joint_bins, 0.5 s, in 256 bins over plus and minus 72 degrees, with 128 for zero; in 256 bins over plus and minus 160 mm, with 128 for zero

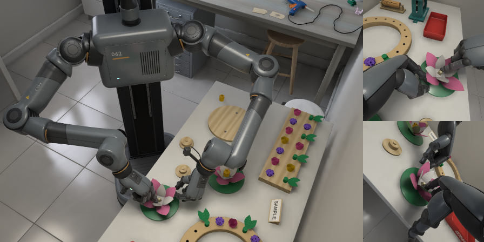R joints 44 53 -58 119 51 -62 8, 531 -67 41, 10 -18 -98, 50 86 -11, 71, tips 17 -13 122, 29 105 124, 6 44 75, -13 40 67. L joints 62 64 -77 90 -74 43 -146, 536 69 48, -42 -50 -76, -91 18 38, 0, tips 17 -37 123, 24 -56 125, 6 -44 75, -13 -40 67. Torso joints 604. Base. Camera 1092 -35 1069, -64 13 -75, 20 98 0

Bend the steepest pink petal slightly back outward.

128 128 128 128 128 128 128 192 128 128 128 128 129 128 128 128 128 128 128 128 134 124 125 128 126 128 135 0 128 128 128 128 128 128 128 128 128 128 128 128 128 128 128 128
